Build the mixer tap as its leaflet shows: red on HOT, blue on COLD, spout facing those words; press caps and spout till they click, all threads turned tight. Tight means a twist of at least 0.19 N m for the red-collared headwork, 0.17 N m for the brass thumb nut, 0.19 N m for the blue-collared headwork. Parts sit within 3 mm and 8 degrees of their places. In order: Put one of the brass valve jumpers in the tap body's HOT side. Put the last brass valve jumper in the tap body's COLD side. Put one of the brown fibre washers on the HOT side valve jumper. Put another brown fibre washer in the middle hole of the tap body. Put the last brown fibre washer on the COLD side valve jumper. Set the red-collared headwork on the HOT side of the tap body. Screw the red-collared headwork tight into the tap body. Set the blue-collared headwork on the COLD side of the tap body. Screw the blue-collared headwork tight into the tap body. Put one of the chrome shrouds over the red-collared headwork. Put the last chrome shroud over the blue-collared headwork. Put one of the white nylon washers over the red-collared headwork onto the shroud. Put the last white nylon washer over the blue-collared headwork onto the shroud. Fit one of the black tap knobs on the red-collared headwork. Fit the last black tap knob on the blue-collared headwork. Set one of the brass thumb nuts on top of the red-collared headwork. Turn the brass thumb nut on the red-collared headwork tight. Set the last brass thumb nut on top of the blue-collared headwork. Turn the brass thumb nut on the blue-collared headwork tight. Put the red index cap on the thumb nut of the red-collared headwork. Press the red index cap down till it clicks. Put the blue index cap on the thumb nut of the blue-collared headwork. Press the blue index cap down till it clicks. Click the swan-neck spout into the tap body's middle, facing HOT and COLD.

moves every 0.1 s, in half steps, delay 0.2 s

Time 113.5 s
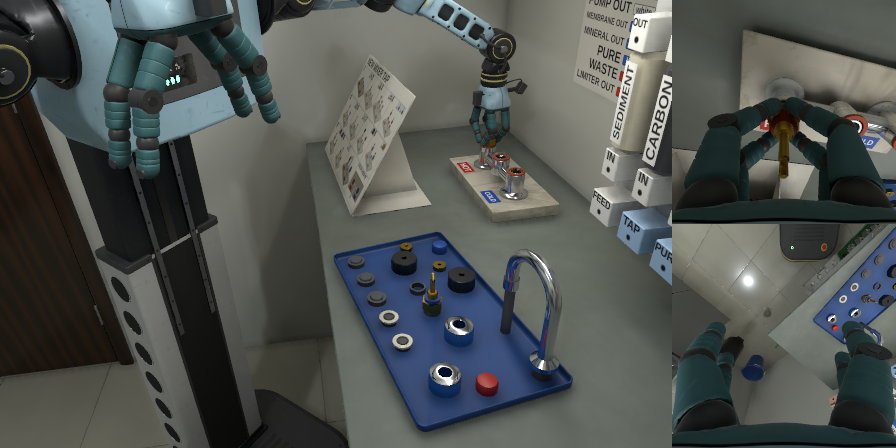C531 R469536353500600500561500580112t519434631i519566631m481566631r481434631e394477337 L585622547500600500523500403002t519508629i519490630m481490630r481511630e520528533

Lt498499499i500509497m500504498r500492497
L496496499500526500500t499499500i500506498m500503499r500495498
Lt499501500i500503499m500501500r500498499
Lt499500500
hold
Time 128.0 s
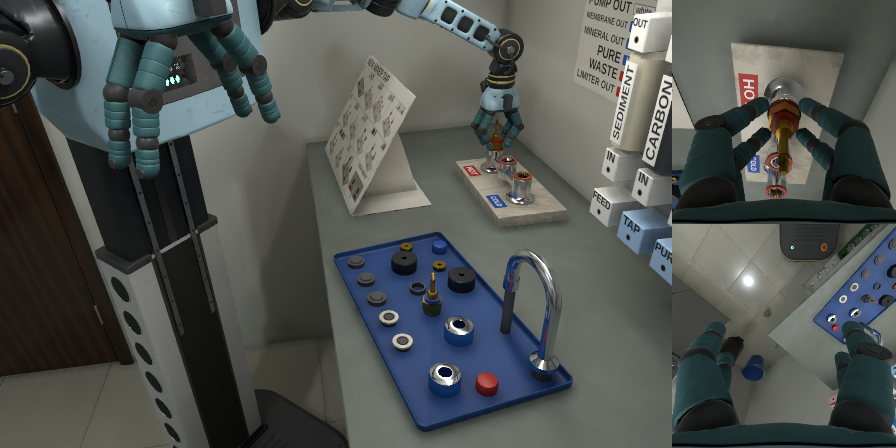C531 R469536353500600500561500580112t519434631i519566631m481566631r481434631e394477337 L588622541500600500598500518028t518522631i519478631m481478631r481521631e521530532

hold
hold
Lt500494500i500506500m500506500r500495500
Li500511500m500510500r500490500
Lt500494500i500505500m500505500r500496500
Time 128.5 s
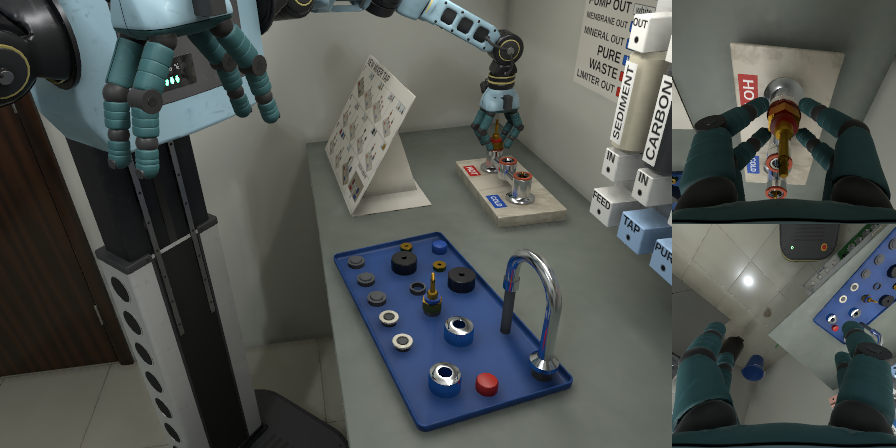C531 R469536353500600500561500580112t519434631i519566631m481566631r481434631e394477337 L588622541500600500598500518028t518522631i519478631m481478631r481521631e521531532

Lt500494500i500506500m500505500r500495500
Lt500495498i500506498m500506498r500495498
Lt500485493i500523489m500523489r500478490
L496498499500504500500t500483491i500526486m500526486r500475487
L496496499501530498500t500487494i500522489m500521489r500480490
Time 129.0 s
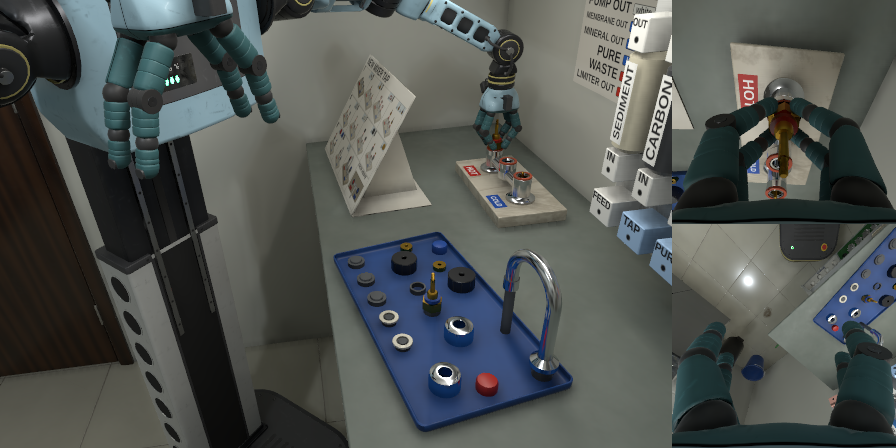C531 R469536353500600500561500580112t519434631i519566631m481566631r481434631e394477337 L588622541500600500598500518009t518512631i519487631m481488631r481513630e521531532

L496496499501556498500i500520490m500519490
L498496499501554498500m500518491r500482491
L498496499500536500500i500519490m500517491
Lt499490496m500516492r500483492
Lt499491496i500518491r500484492
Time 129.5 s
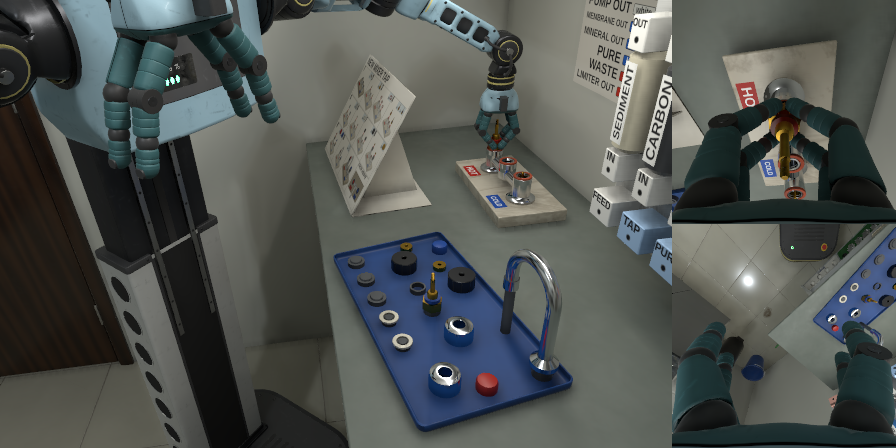C531 R469536353500600500561500580112t519434631i519566631m481566631r481434631e394477337 L588622541500600500600500495002t519509629i519491630m481492629r481509629e521530532

Lt499490496i500519490m500517491r500483491
Lt499489495i500521489m500519490r500481490
L498496499500504500500t499487494i500524487m500522488r500478488
L498496499500524500500i500523487m500521488r500479488
L498496499501546498500t499488494i500521488m500520489r500480489
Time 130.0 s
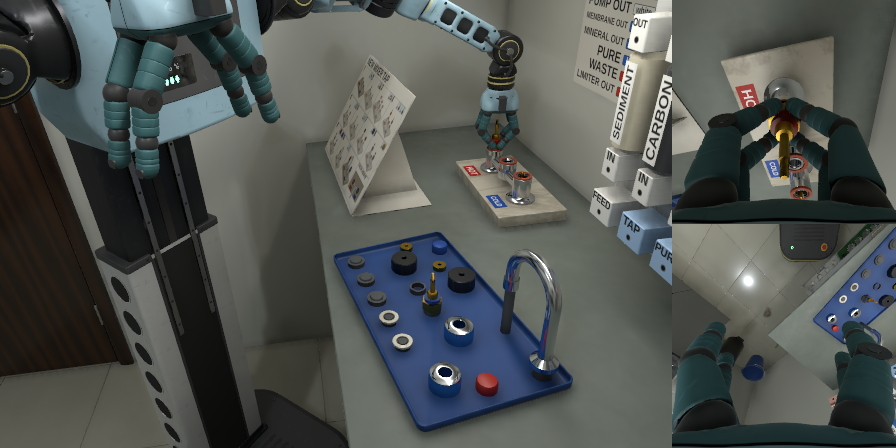C531 R469536353500600500561500580112t519434631i519566631m481566631r481434631e394477337 L588622541500600500600500491002t519509629i519491630m481492629r481509629e521531532

L498496499501564498500t499489495i500520489m500518490r500482490
L498496499501570498500t499490496i500519490m500517491r500482491
L498496499500554500500r501483491
Lt499491496i501518491m501516492r501483492
Li501517491m501515492r501484492
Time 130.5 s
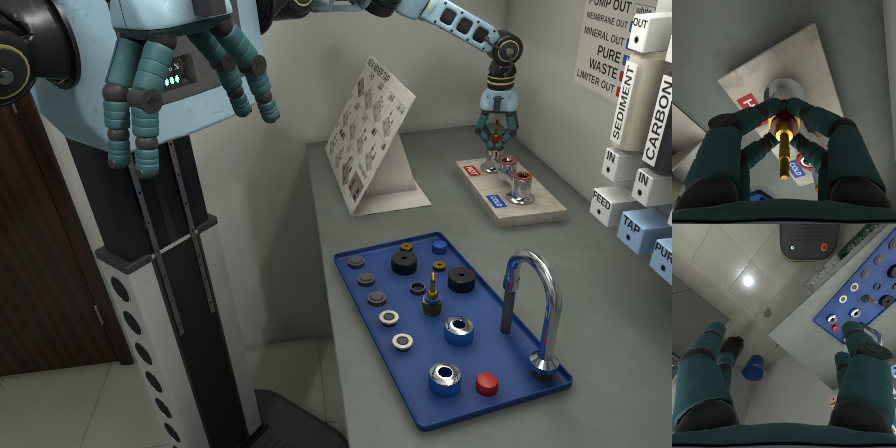C531 R469536353500600500561500580112t519434631i519566631m481566631r481434631e394477337 L588622541500600500591500459002t519509629i519491630m481492629r481509629e521530532

Lt499492496i501516492m501514493r501486493
Lt499493497i501515493m501513494r501487494
Lt499494497i501514493m501512494r501488494
L498496499500504500500t499494498i501514494m501512495r501488495
L498496499500524500500i501514494m501512495r501488495
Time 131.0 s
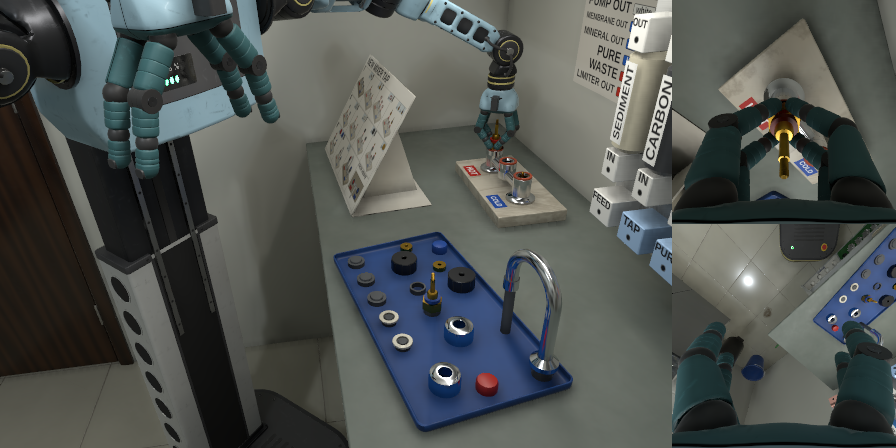C531 R469536353500600500561500580112t519434631i519566631m481566631r481434631e394477337 L588622541500600500587500451002t519509629i519490630m481491630r481509629e521531532

L498496499501546498500i501514494r501488495
L498496499501564498500t499494498i501513494m501511495r501489495
L496496499501568498500t499496498i501511495m501510495r501491496
L498496499500552500500t499497499i501509496m501508496r501493497
L498496499500532500500t499498499i501508497m501506497r501495498
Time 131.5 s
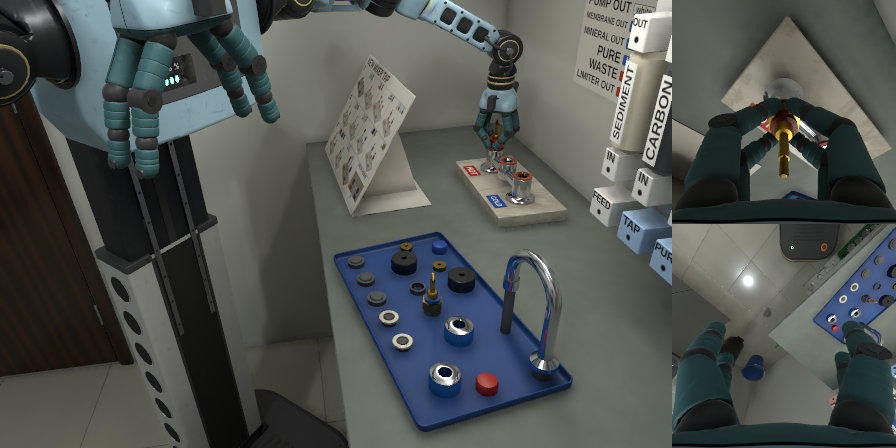C531 R469536353500600500561500580112t519434631i519566631m481566631r481434631e394477337 L588622541500600500573500432003t519509630i519490630m481491630r481509630e521530532

Lt499498499i501507497m501505498r501495498
Li501507497m501505498r501495498
Li501507497m501506497r501494497
Lt499497499i501509496m501507497r501493497
L498498499500504500500t499496498i501510495m501509496r501492496
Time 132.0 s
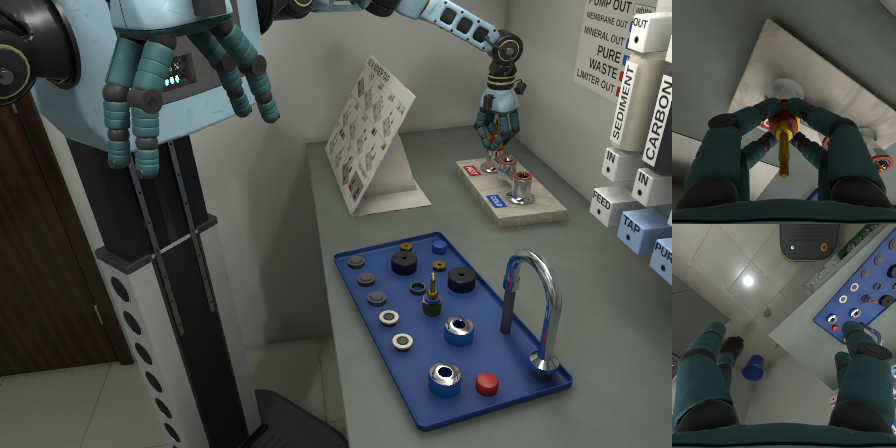C531 R469536353500600500561500580112t519434631i519566631m481566631r481434631e394477337 L588622541500600500559500420004t519510630i519489630m481490630r481510630e521530532

L496498499500522500500i501511495m501510496r501491496
L496496499500544500500t499495498i501511495m501510496r501491496
L498496499500564500500t499494498i501513494m501512495r501489495
L498496499500570500500i501512495m501511495r501490495
L498496499500554500500t499496499i501510496m501508497r501492497
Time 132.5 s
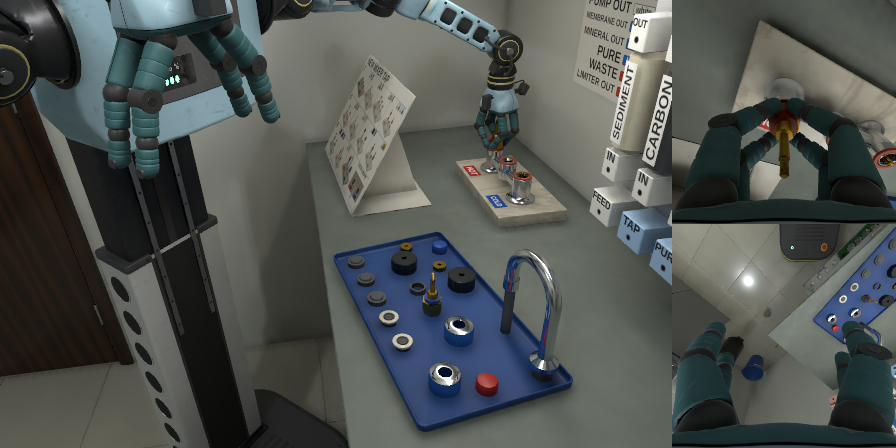C531 R469536353500600500561500580112t519434631i519566631m481566631r481434631e394477337 L588622541500600500548500412004t519510630i519490630m481491630r481509630e521530532

Li501510495m501509496r501491496
Lt499497499i501508497m501506497r501494497
Lt499498499i501507497m501505497r501494497
Li501507497m501506497r501494497
Lt499497499i501508497m501507497r501493497
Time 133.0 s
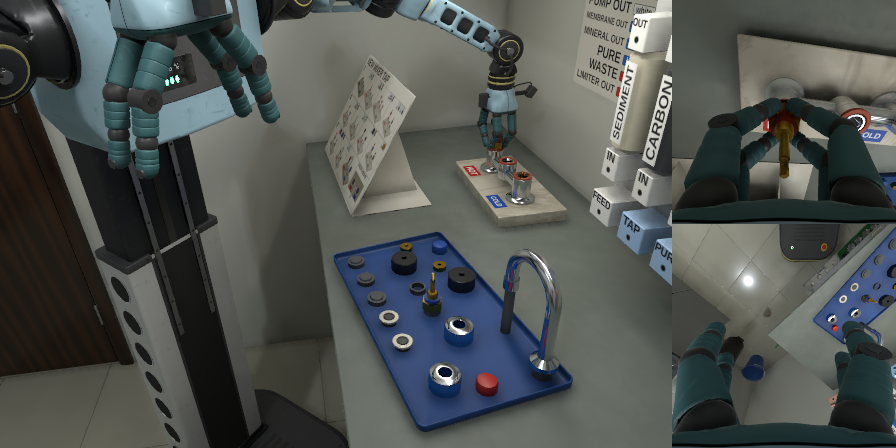C531 R469536353500600500561500580112t519434631i519566631m481566631r481434631e394477337 L588622541500600500522500402004t519510630i519490630m481491630r481510630e521531532

L496496499501504498500t499495498i501511495m501510496r501490496
L496496499500522500500t499494497i501512494m501511495r501489495
L496496499500546500500i501512494m501511495r501489495
L498496499500564500500t499496499i501510496m501508497r501491497
L496496499500570500500i501509497m501507497r501492497
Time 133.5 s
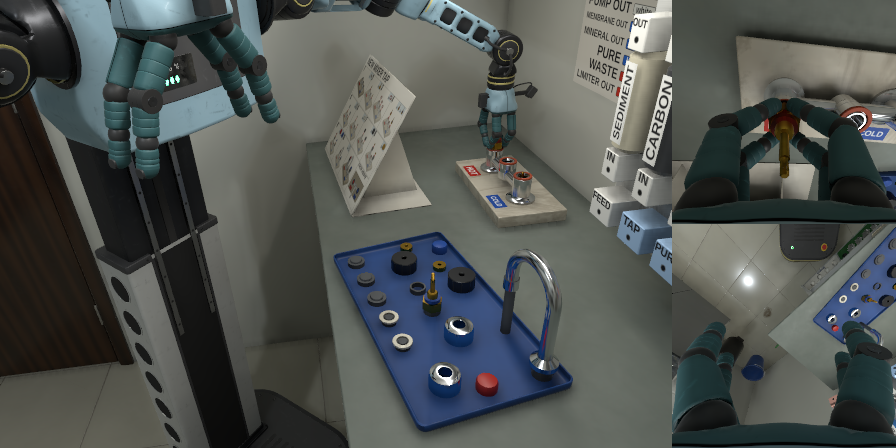C531 R469536353500600500561500580112t519434631i519566631m481566631r481434631e394477337 L588622541500600500516500401003t519510630i519490630m481491630r481510630e521530532

L496496499500554500500t500494498i500511496m500510496r500490496
Lt500494497i500512495r500489495
Lt500497498i500508496m500506497r500493497
Lt499499499i500507497m500504498r500494498
Li500506497m500503498r500495498
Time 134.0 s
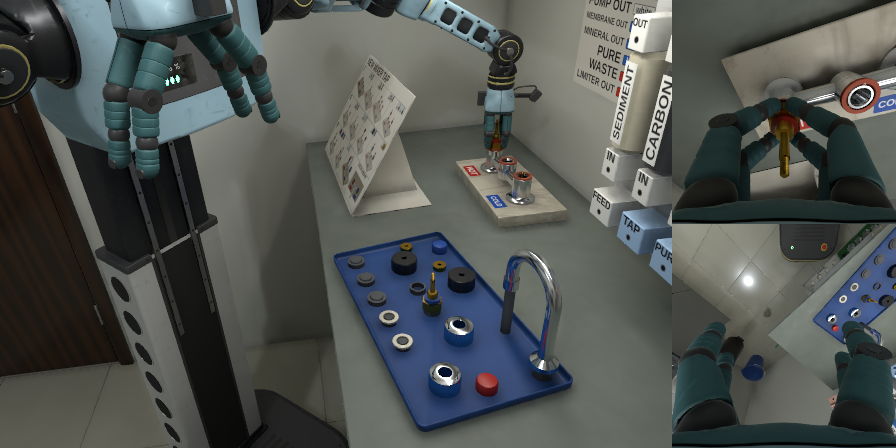C531 R469536353500600500561500580112t519434631i519566631m481566631r481434631e394477337 L588622541500600500481500402003t520509630i519490631m481492630r481510630e521530532

Lt499497499i500508497m500505498r500493497
Lt499496498i500511495m500508496r500490495
Lt499495498i500513495m500510496r500488495
Lm500509496r500489495
L496494499t499495498m500510496r500489495
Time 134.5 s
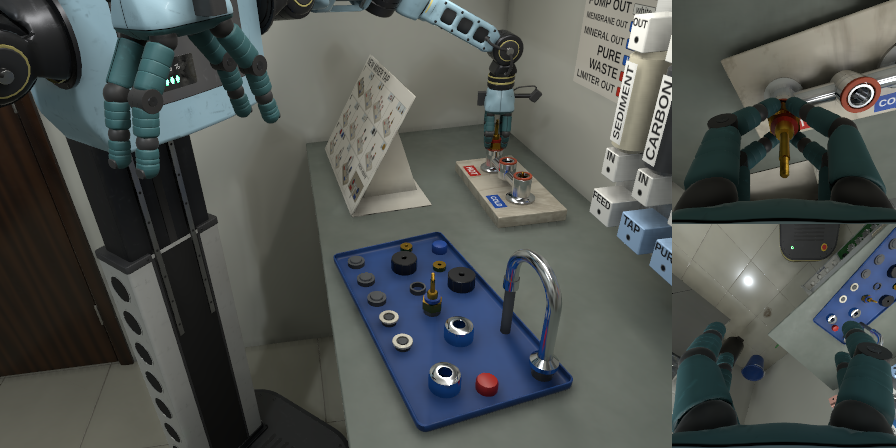C531 R469536353500600500561500580112t519434631i519566631m481566631r481434631e394477337 L588622541500600500481500402003t520509629i519489630m481492630r481510630e521530532

Lm500509496
hold
Lt499496498i500511495m500507496r500491496
Lt499497499i500510496m500506497
Li500509496r500492497
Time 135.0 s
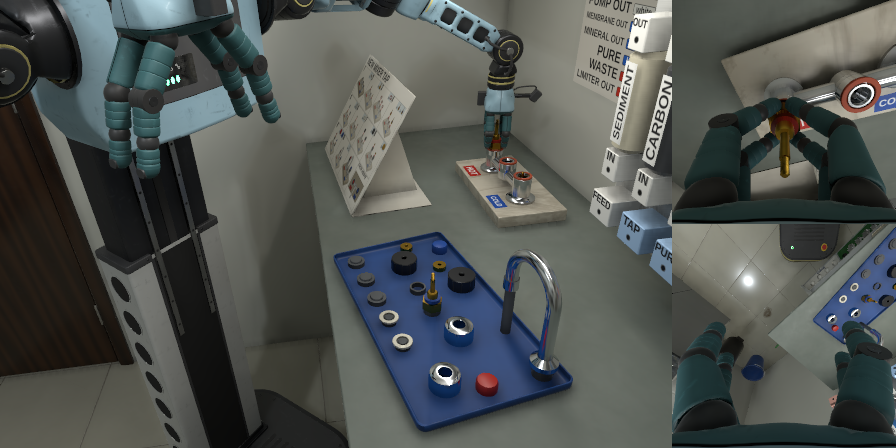C531 R469536353500600500561500580112t519434631i519566631m481566631r481434631e394477337 L588622541500600500481500402003t520509629i519490630m481493630r481510630e521530532

hold
L497496497498520499500t499497499m500506497
L497496497498552499500i500508497m500505498r500493497
L497496497500566500500t499498499m500504498
L496496499501554498500i500507497m500503498r500494497
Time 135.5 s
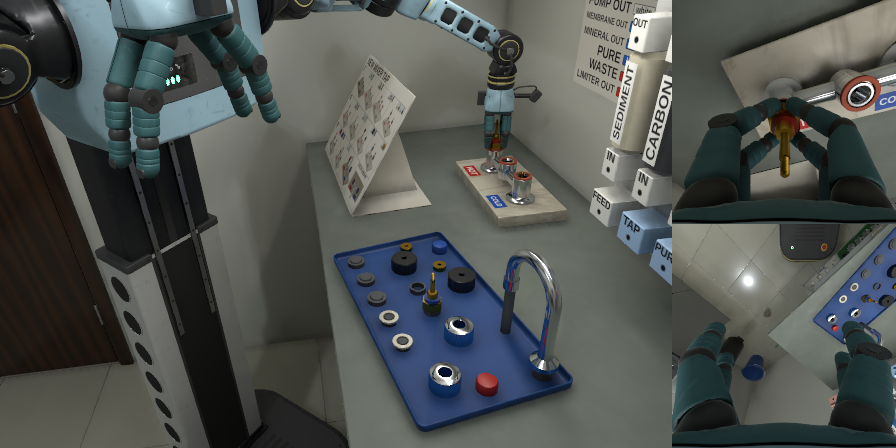C531 R469536353500600500561500580112t519434631i519566631m481566631r481434631e394477337 L588622541500600500477500403003t520509630i519489631m481492630r481511630e521530532

Lt498501500i500507497m500501499r500495498
Li500506498
Li500507498
Lt498500500i500508497m500501499r500493497
hold
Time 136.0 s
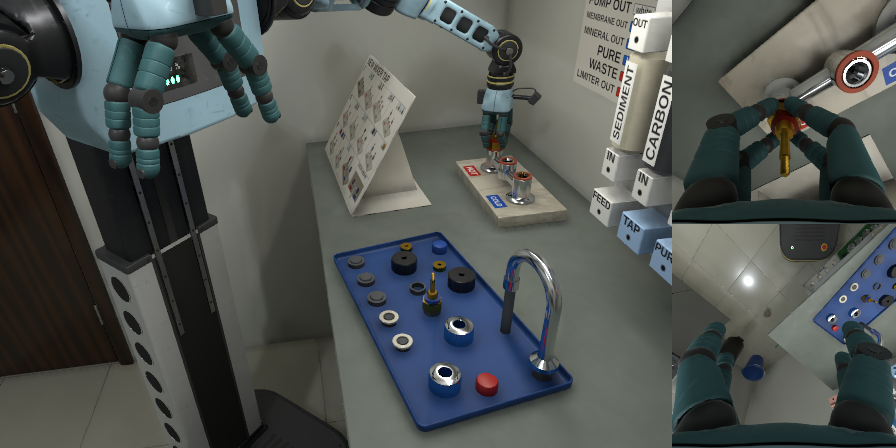C531 R469536353500600500561500580112t519434631i519566631m481566631r481434631e394477337 L588622541500600500452500412003t520507629i519488631m481494629r481512630e521530532

Lt499502501i500507498m500499500r500494498
Lt499508501i500499499m500492501r500502499
Lt499515502i500490500m500484502r500510501
Lt499517502i500488500m500481502r500512501
Lt499515501i500488500m500481502r500511501
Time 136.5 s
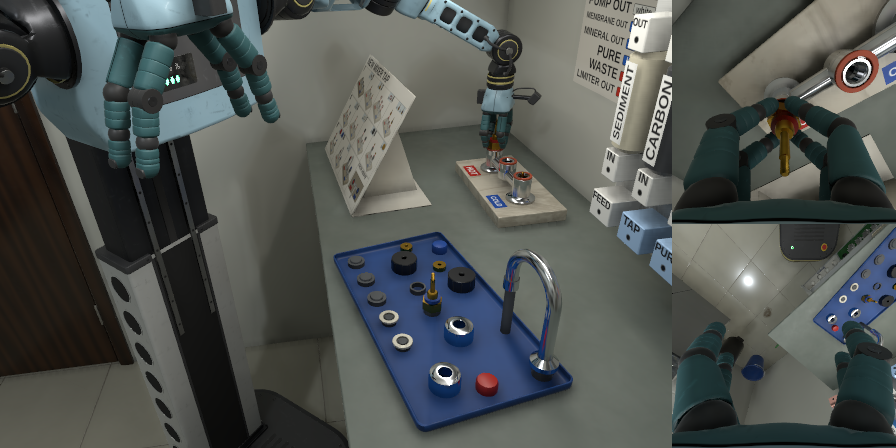C531 R469536353500600500561500580112t519434631i519566631m481566631r481434631e394477337 L588622541500600500452500412007t521510629i519486631m481493629r481513630e521530532

L498498499t499507500i500494500m500486501
Lt499502500m500495500r500503500
Lt499499500m500501500
L496492499
L496480499
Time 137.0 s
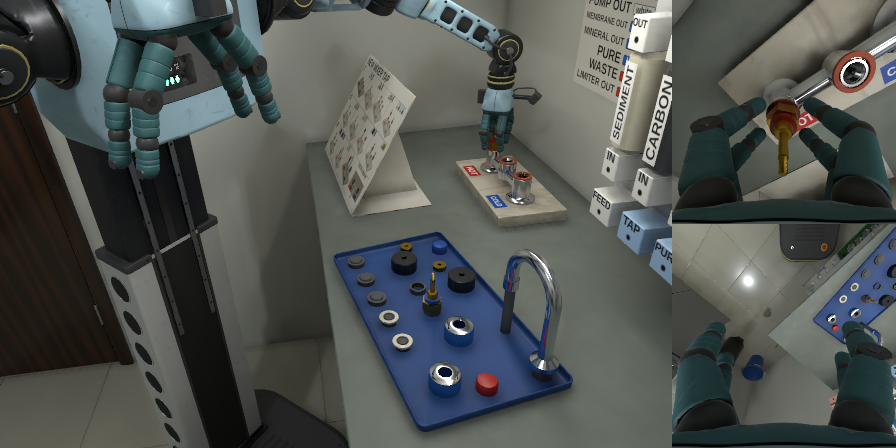C531 R469536353500600500561500580112t519434631i519566631m481566631r481434631e394477337 L588622541500600500451500413035t519526631i519475631m481472631r481525631e521530532

L496464499500490500500
L496448499500470500500
L498432501500440500500
L498420501500408500500
L496414501500380500500
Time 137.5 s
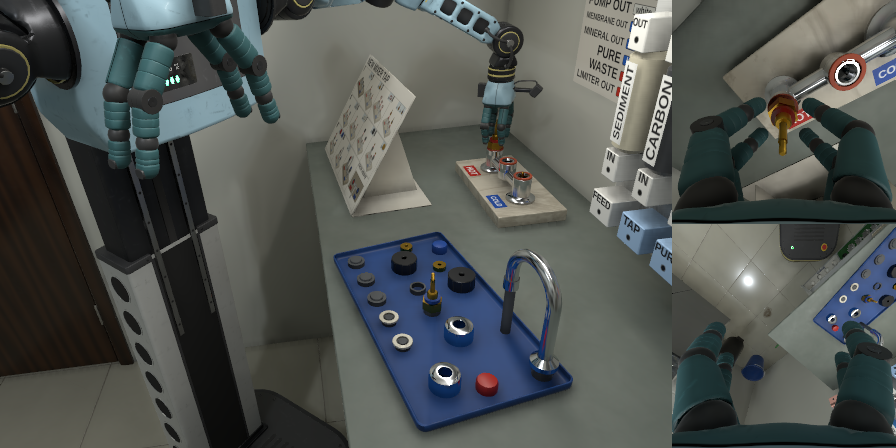C531 R469536353500600500561500580112t519434631i519566631m481566631r481434631e394477337 L588617540500600500458500409034t518526631i519475631m481475631r481525631e520526533

L496410499500364500500
L496424499499380502500
L496448499498420499500
hold
hold
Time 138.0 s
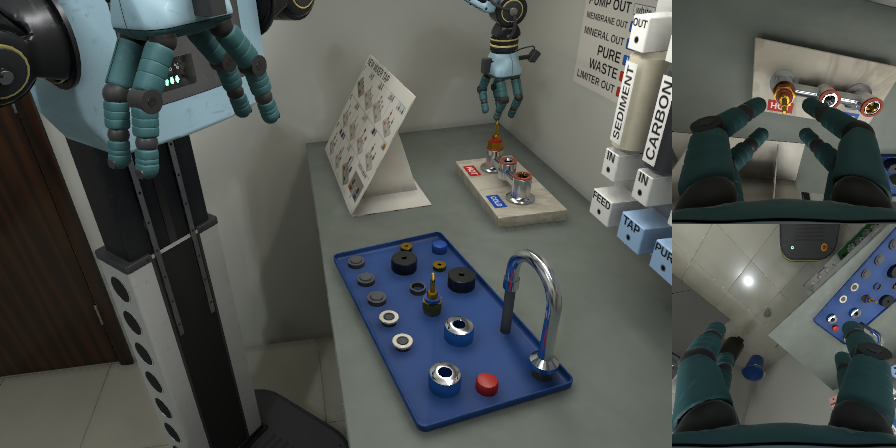C531 R469536353500600500561500580112t519434631i519566631m481566631r481434631e394477337 L588601541500600500533500406034t518525631i519475631m481475631r481525631e519512532

L498496499500496500500
L496498499
hold
hold
Le496512507
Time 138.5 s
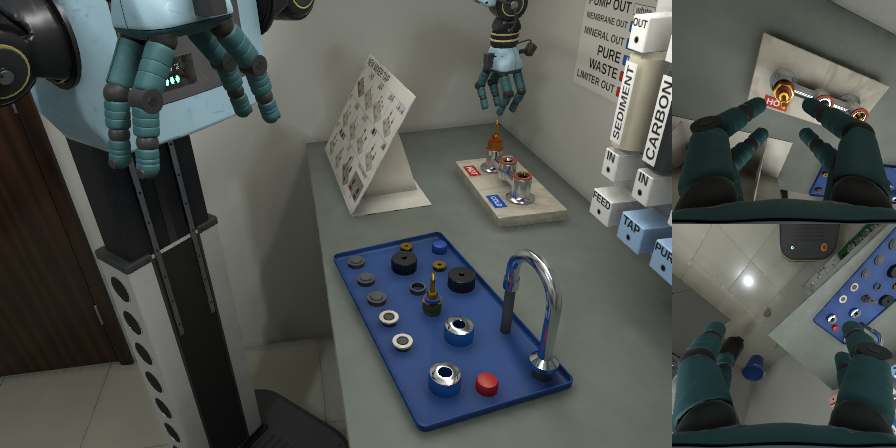C531 R469536353500600500561500580112t519434631i519566631m481566631r481434631e394477337 L588599541500600500543500410034t518525631i519475631m481475631r481525631e519510532

Le492520512
Le489530518
Le489532518
Le487532517
hold
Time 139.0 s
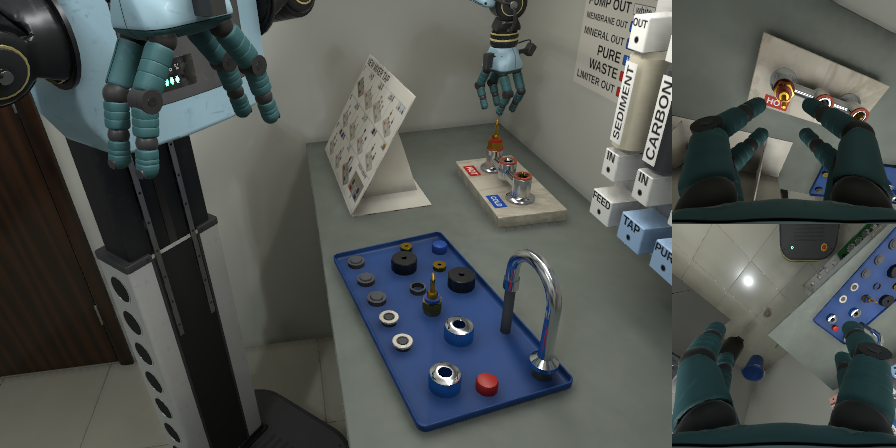C531 R469536353500600500561500580112t519434631i519566631m481566631r481434631e394477337 L587599541500600500543500410034t518525631i519475631m481475631r481525631e518512534

L498498499e493526510
Le495528509
hold
Le493526509
hold
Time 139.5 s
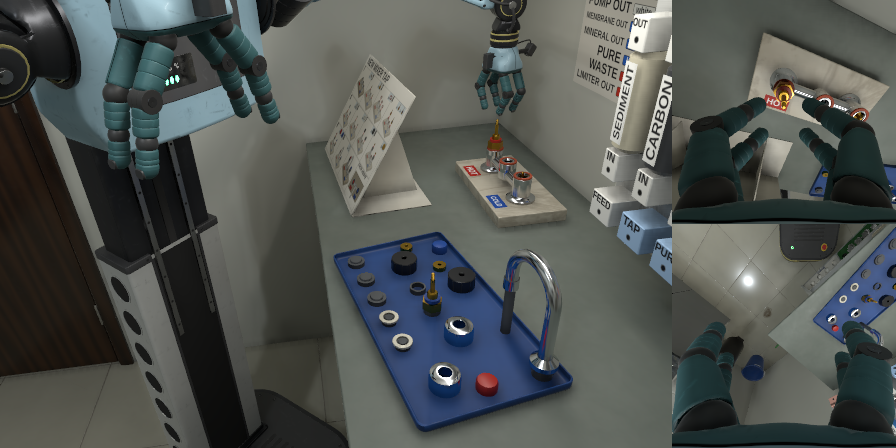C531 R469537353500600500561500580112t519434631i519566631m481566631r481434631e394477337 L588599541501600500543500410034t518525631i519475631m481475631r481525631e516517536

Le496526505
Re502500499 Le495524505
hold
hold
hold
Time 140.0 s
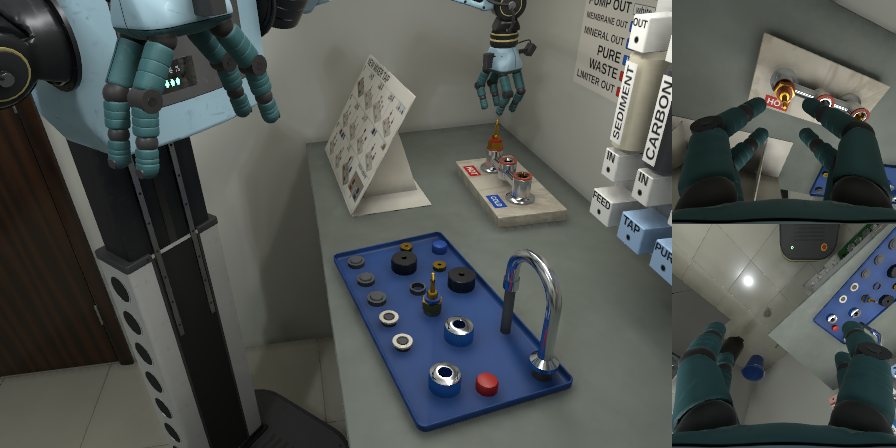C531 R469536353500600500561500580112t519434631i519566631m481566631r481434631e394478338 L587599541500600500543500410034t518525631i519475631m481475631r481525631e514520538

hold
hold
hold
L485488473
L472480444500502500500
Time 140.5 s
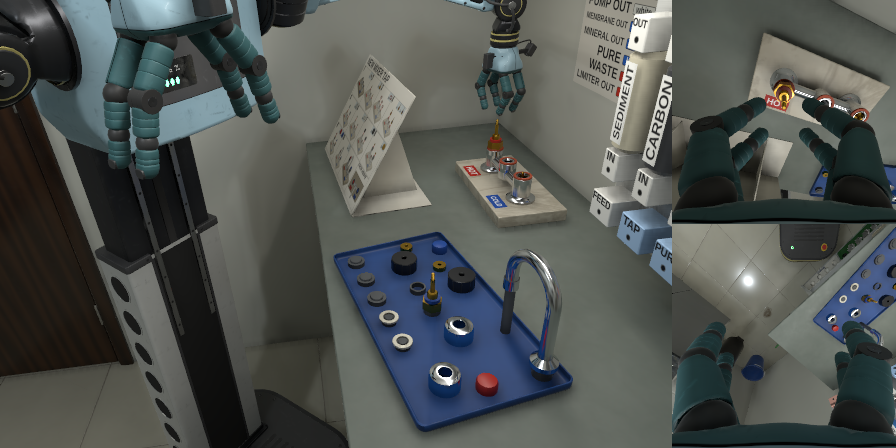C531 R469536353500600500561500580112t519434631i519566631m481566631r481434631e394478337 L588599541500600500543500410034t518525631i519475631m481475631r481525631e514522538

L453476406500504500500
L439480377500506500500
L428486356499508502500
L424494346499508502500
L423500342
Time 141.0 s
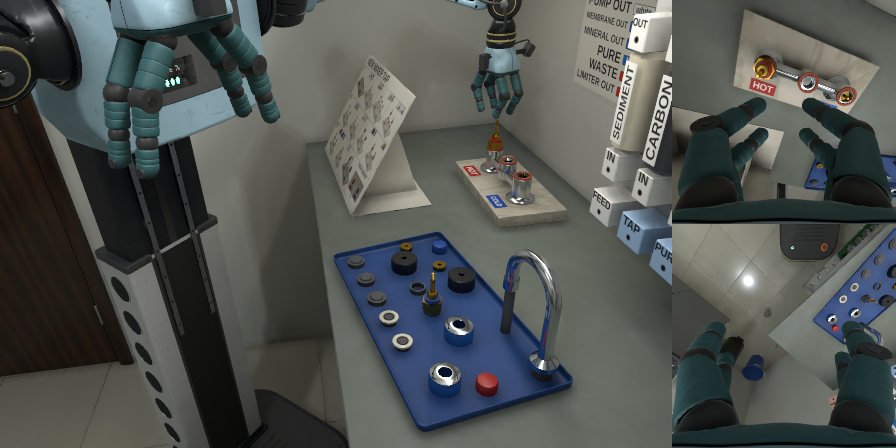C531 R469536353500600500561500580112t519434631i519566631m481566631r481434631e394478337 L581597526501600501541500409034t518525631i519475631m481475631r481525631e509519541

L421504341498506501500e507508498
L421508341498506501500
L421510341498508501500
L422514341498508501500
L423518342498508501500
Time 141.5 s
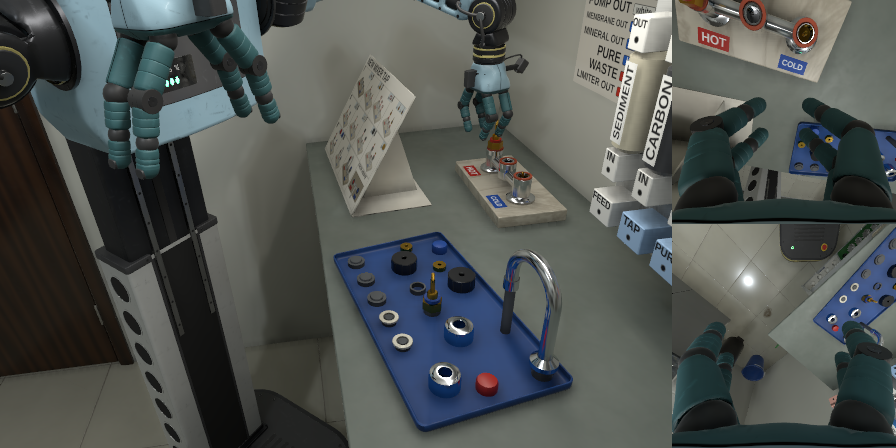C531 R469536353500600500561500580112t519434631i519566631m481566631r481434631e394478337 L567597496500600501537501407034t518525631i519475631m481475631r481525631e509519541

L423522344
L423526344498506501500
L422530346498506499500
L424536346498506499500
L424542348500506500500
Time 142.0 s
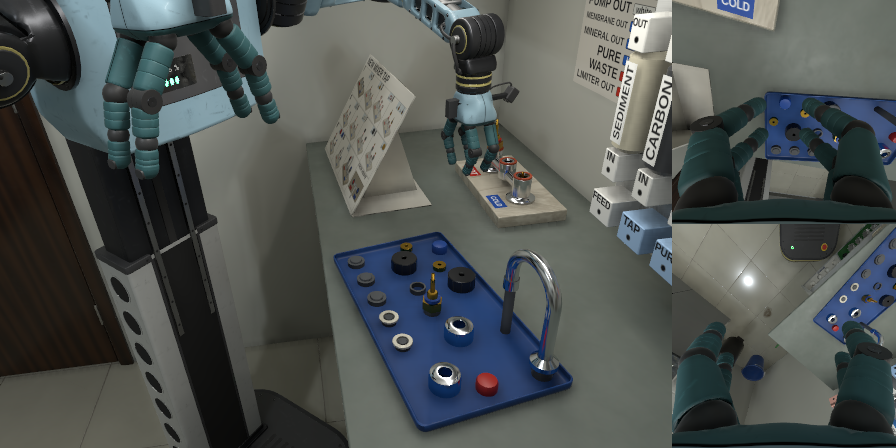C531 R469536353500600500561500580112t519434631i519566631m481566631r481434631e394478337 L553601465500600500533500405034t518525631i519475631m481475631r481525631e520525533

L425550351499506502500e569566380
L428560354498506501500
L433572361
L437586375498504499500
L446598396
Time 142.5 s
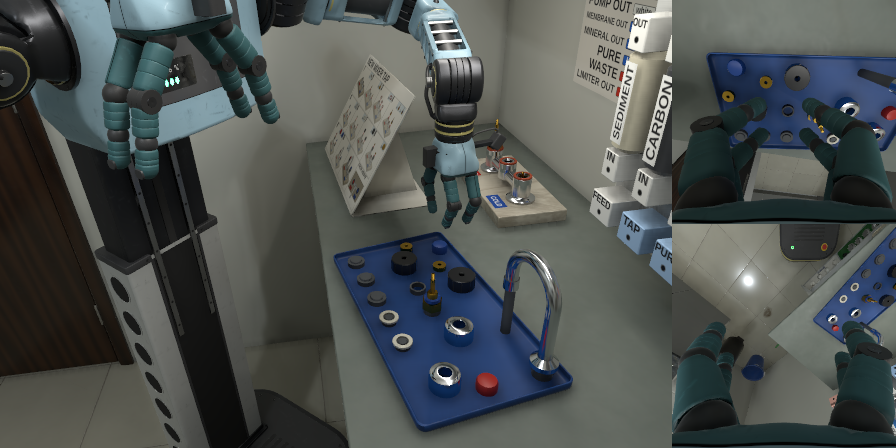C531 R469536353500600500561500580112t519434631i519566631m481566631r481434631e394478337 L539611436499600501529501404034t518525631i519475631m481475631r481525631e534538512

L461598425
L475590454
L487562480
L495534495
hold
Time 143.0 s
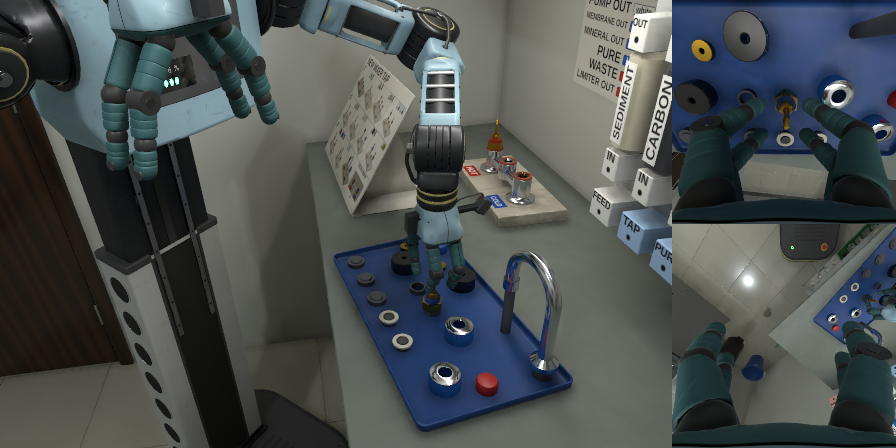C531 R469537352500600500561500580112t519434631i519566631m481566631r481434631e394478337 L531629418499600501528501404034t518525631i519475631m481475631r481525631e537550491

hold
hold
hold
hold
hold
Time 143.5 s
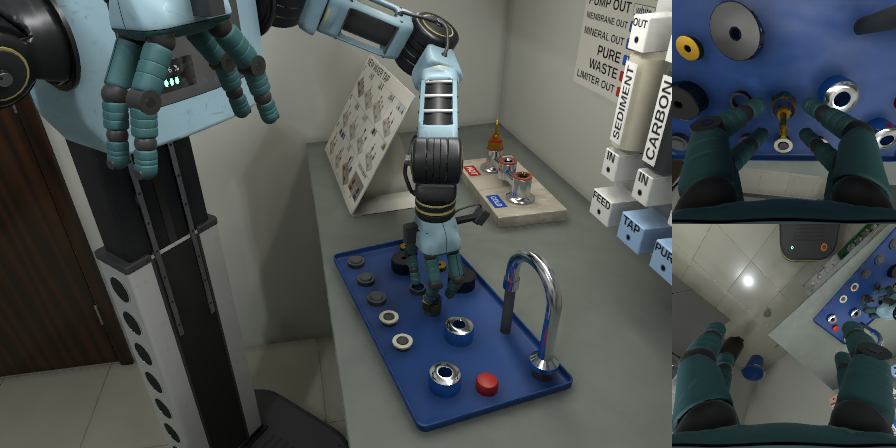C531 R469536353500600500561500580112t519434631i519566631m481566631r481434631e394478337 L531632417500600500527500404034t518525631i519475631m481475631r481525631e536552490

L501500504
L501502504
hold
hold
hold
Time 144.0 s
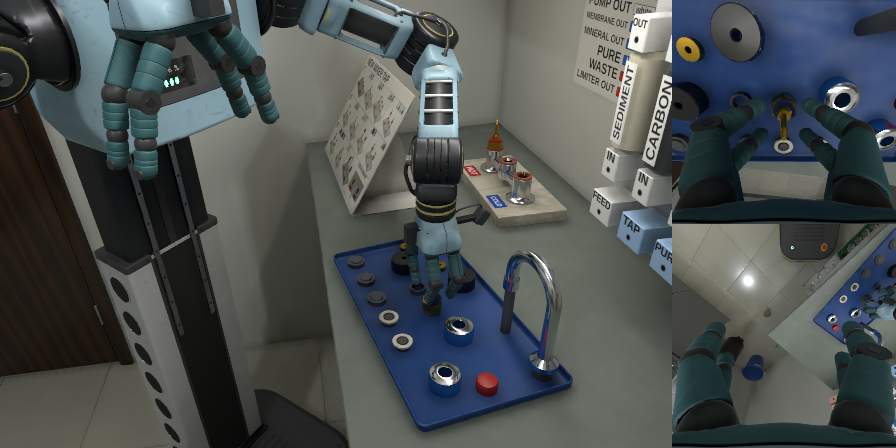C531 R469536352500600500561500580112t519434631i519566631m481566631r481434631e394478337 L531632418500600500527500404034t518525631i519475631m481475631r481525631e536552490

L498516501
L498532501
L498540501
L498538501
L498530499
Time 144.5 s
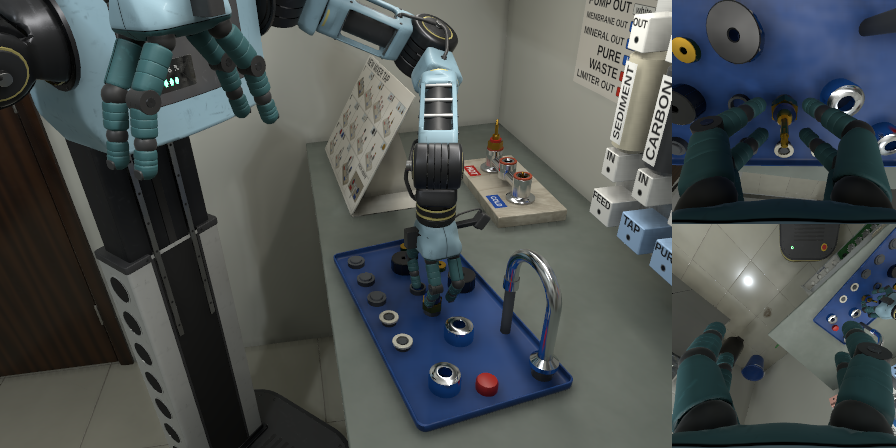C531 R469536352500600500561500580112t519434631i519566631m481566631r481434631e394478337 L531635418499600500528500404034t518525631i519475631m481475631r481525631e536553490

L498522501
L498514501
hold
hold
hold
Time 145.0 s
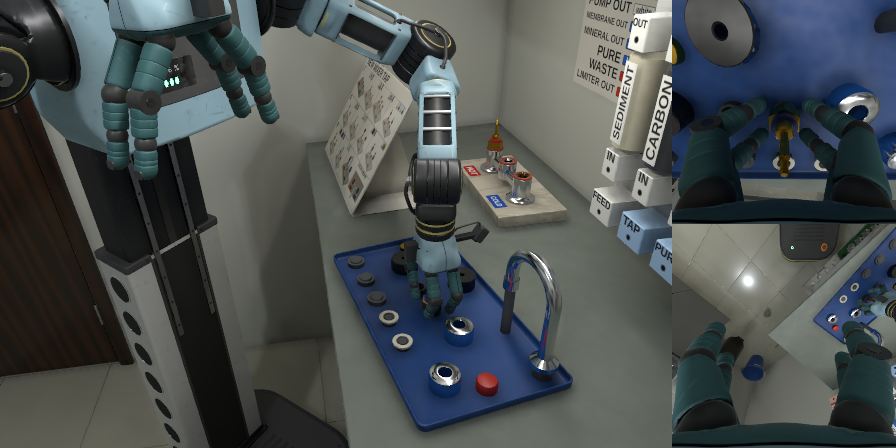C531 R469536352500600500561500580112t519434631i519566631m481566631r481434631e394478337 L531640418499600500527500404034t518525631i519475631m481475631r481525631e535556488

hold
Lt500488500i500511500m500512500r500488500
hold
Lt500488500i500512500m500512500r500488500
Lt500495498i500508497m500508497r500492497
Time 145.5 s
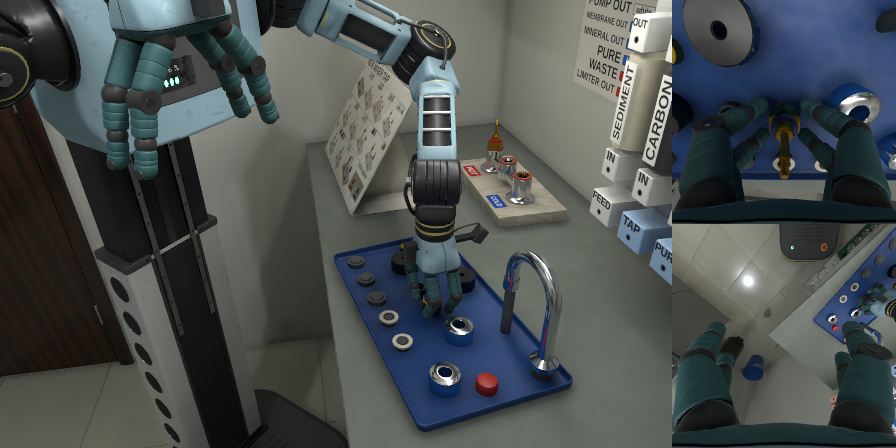C531 R469536352500600500561500580112t519434631i519566631m481566631r481434631e394478337 L531640418500600500527500404024t518520631i519479631m481480631r481520631e535556488

Lt500483492i500525488m500525488r500475487
Lt500477487i500533480m500533479r500466479
L499486502t500477487i500533479m500533478r500467478
L501466504501496498500i500531479r500468478
L513448520501474498500t499482490i500529481m500529480r500470480
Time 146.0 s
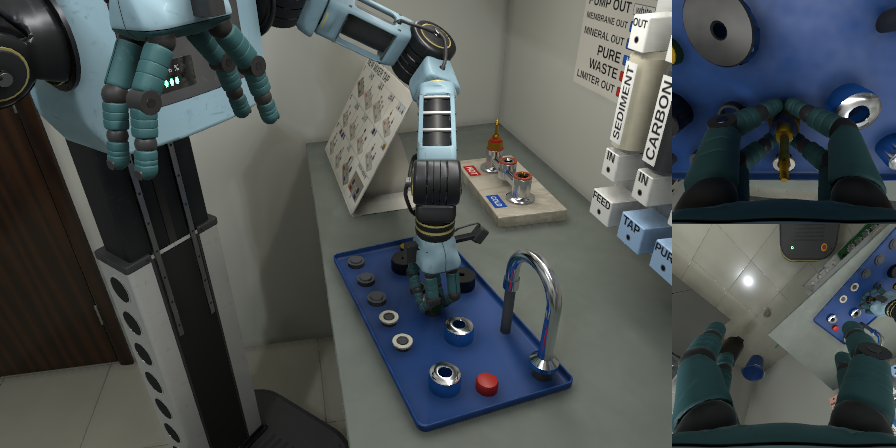C531 R469536352500600500561500580112t519434631i519566631m481566631r481434631e394478337 L531641418500600500527500404000t519508628i519492628m481492629r481508629e535556488

L535440547501434498500t499484491i500527483m500527482r500472482
L554442573500398500500t498485492i500525484m500525484r500473483
L566448591500374500500t498486493i500524486m500524486r500475485e496458588
L572456599500364500500i500523486m500523486e490458589
L574460601500360500500t499487493i500523487m500522486r500476486e487454586
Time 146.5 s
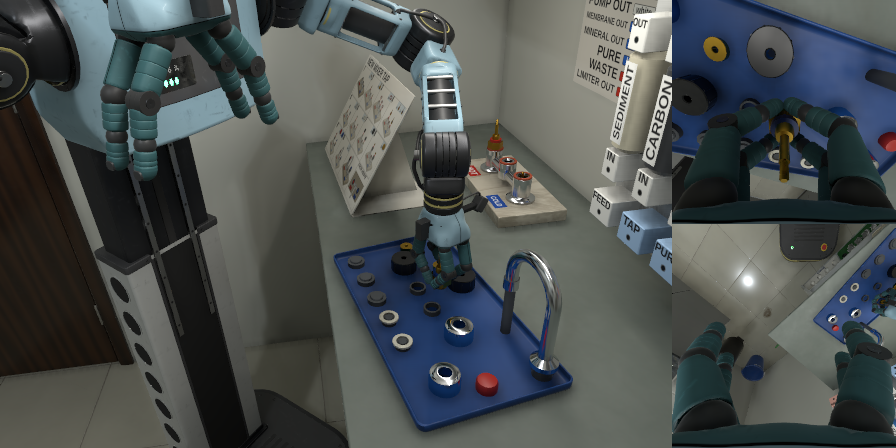C531 R469537352500600500561500580112t519434631i519566631m481566631r481434631e394478337 L536631425500600500559500419000t520507628i519492628m481493629r481508629e536552495

L575464604500358500500t499487494i500522488m500521487r500477487
L575466604500356500500t499488494i500521489m500520488r500478488
L577468604502356501500i500520489m500520489r500479488
L577468604502358501500t498489495i500519490m500519490r500480489
L578470607502358501500t498490495i500518490m500518490
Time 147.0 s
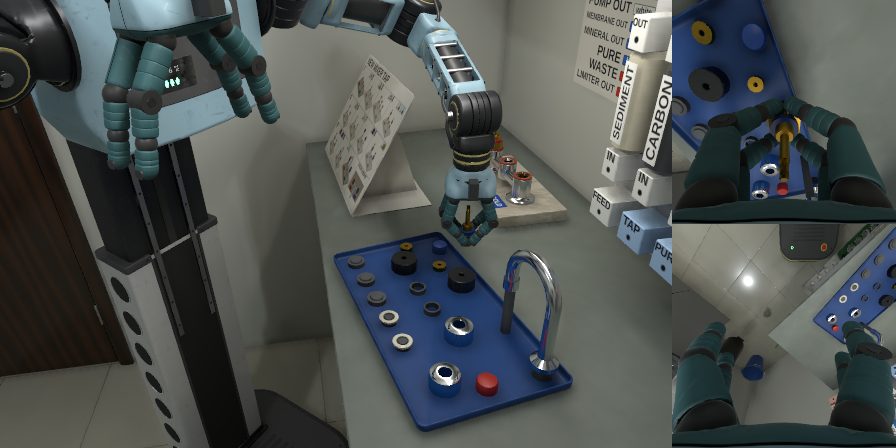C531 R469536353500600500561500580112t519434631i519566631m481566631r481434631e394478337 L551624445500600500600500501000t520507628i519491629m481493629r481508629e533543513

L578470607500358500500i500518491m500517491r500481491
L580472609500358500500t499491496i500517492m500516491r500482491
L581472612501358498500i500516492
L583474612502358499500m500515492r500483491
L586474617502358499500t499492497i500515493m500514493r500484492
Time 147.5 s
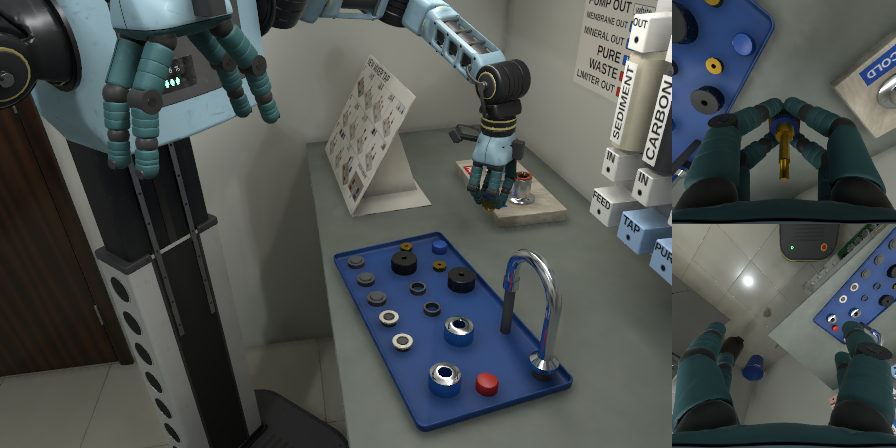C531 R469536353500600500561500580112t519434631i519566631m481566631r481434631e394478337 L567618466499600500556501583000t520508629i519491629m481492629r481509629e528535524

L587478620502360501500i500514493r500485493
L589480622500368500500t499493497i500513494m500513494r500486493
L583488614501390498500t499494497i500512494m500511494r500487494
L569498596501422498500i500511495m500510495r500488494
L549504570501454498500t499495498i500509496m500509496r500489495
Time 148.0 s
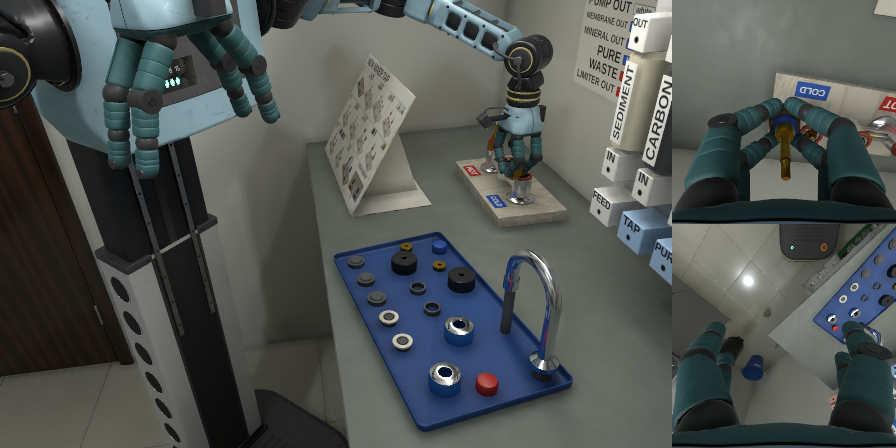C531 R469536353500600500561500580112t519434631i519566631m481566631r481434631e394478337 L584614489499600500466500594001t520508629i519491629m481492629r481509630e525531528

Lr500490495
L510502517r500489495
hold
L498498501502500499500
hold
